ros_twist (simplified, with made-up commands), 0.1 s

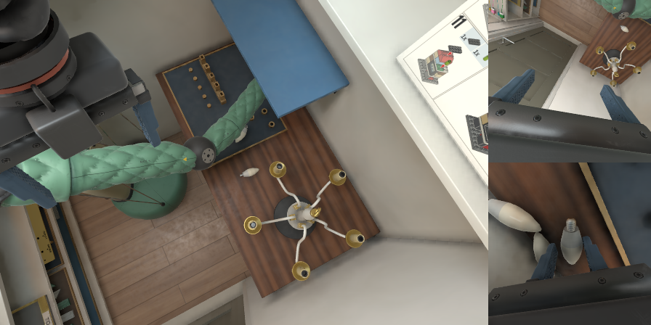R 877 233 28, 25 3 -97, -97 -2 -25, 43. L 463 -315 933, -6 -28 -96, 83 51 -20, 110. Base. Camera 601 -400 1215, 5 24 -97, 99 -11 2

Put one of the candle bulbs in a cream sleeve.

right_twist: {linear: {x: 0.006, y: 0.000, z: -0.011}, angular: {x: 0.00, y: 0.00, z: 0.00}}
right_gripper: {position: 0.043}
left_twist: {linear: {x: 0.006, y: 0.007, z: 0.000}, angular: {x: 0.00, y: 0.00, z: 0.00}}
left_gripper: {position: 0.110}
cmd_vel: {linear: {x: 0.000, y: 0.000}, angular: {z: 0.00}}
